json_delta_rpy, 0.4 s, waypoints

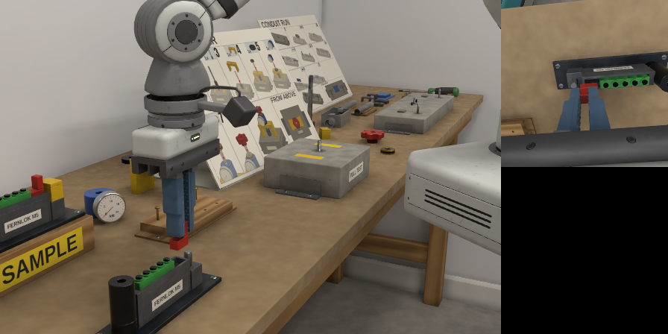R 66 615 92, 1 -1 -100, -58 82 -1, 9. Camera -588 860 362, 85 -44 -28, -46 -89 0

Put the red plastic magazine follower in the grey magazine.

{"arm": {"position": {"x": 1.0, "y": 1.8, "z": -14.0}, "rotation": {"roll": 0.1, "pitch": 0.0, "yaw": -1.3}, "grip": 0.00}}
